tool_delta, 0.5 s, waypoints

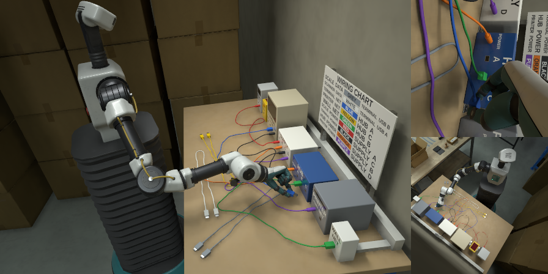R 231 763 779, 63 69 -35, 48 0 88, 4, tips 17 34 125, 16 61 126, 7 45 62, -10 42 56, -22 42 51. Base. Camera 1658, -6 53 84, 99 10 0

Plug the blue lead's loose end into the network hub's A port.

R504565448461500462496t502526489i504473489r500501499l500500500 B500500500
